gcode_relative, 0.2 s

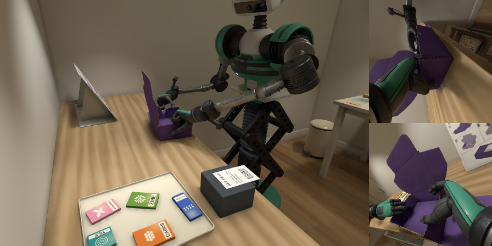R 462 -162 83, 14 96 -25, 99 -12 11, 74, tips 15 2 125, 23 90 125, 6 91 125, -9 40 66, -22 39 59. L 503 48 39, 69 -21 -70, 19 98 -11, 3, tips 15 -38 123, 24 -56 123, 8 -56 124, -10 -44 56, -22 -42 51. Base. Camera 857 893 475, -40 -83 -39, -90 43 1

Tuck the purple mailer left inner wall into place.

T1 G91 G1 X-0.1 Y0.0 Z-1.7 A-0.2 B-0.4 C0.0 S66.8
T1 M100 (thumb) 0.2 3.0 0.1
T1 M100 (index) 0.0 -2.6 0.0
T1 M100 (middle) 0.0 -3.6 0.0
T2 G91 G1 X0.0 Y0.0 Z0.0 A0.0 B0.0 C0.0 S0.0
